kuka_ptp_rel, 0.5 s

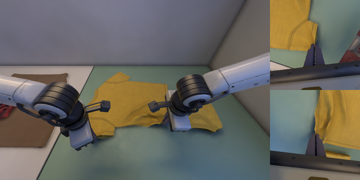R joints 120 28 -128 127 -94 57 2, 384 -119 832, 20 1 -98, 98 5 20, 3. L joints 107 48 -113 141 -95 77 32, 301 178 833, 7 4 -100, -86 -51 -8, 3. Torso joints 289. Base. Head 3 45. Camera 151 4 1260, 70 4 -71, 5 -100 0

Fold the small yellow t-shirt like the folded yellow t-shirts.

R: PTP_REL {A1 -0.29, A2 0.16, A3 -0.44, A4 1.32, A5 -1.48, A6 -0.15, A7 1.63}
R: GRIP(0.8)
L: PTP_REL {A1 -1.26, A2 2.19, A3 0.24, A4 1.64, A5 2.10, A6 -0.87, A7 2.51}
L: GRIP(0.5)
